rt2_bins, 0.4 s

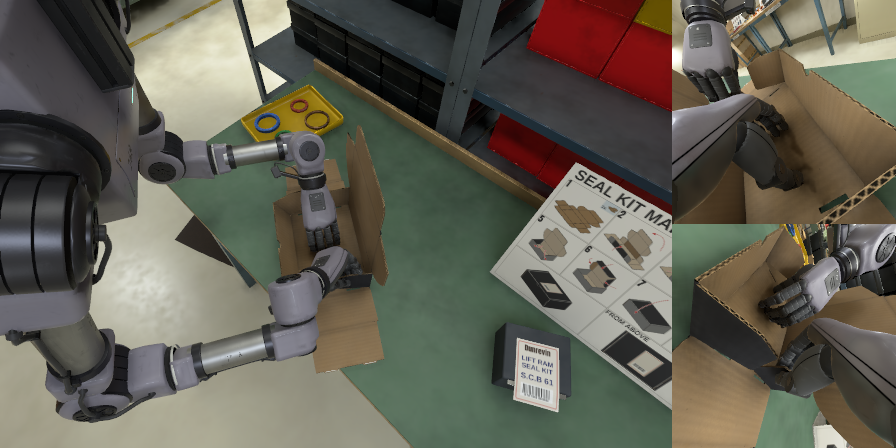R 335 -118 55, 49 -12 -86, 24 97 0, 0, tips 13 39 123, 21 50 124, 5 52 124, -11 53 121, -28 49 110. L 300 37 17, 0 0 -100, 11 99 0, 64, tips 14 -8 124, 24 -87 125, 5 -85 125, -14 -88 122, -36 -87 110. Base. Camera 275 -452 841, 8 52 -85, 96 -26 -6

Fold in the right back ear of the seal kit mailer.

0 129 131 119 128 127 118 255 127 128 128 128 128 128 128 128 128 128 130 128 128 128 128 128 128 128 128 128 128 89 128 129 128 128 127 128 128 127 128 128 128 128 128 128 128 128 128 128
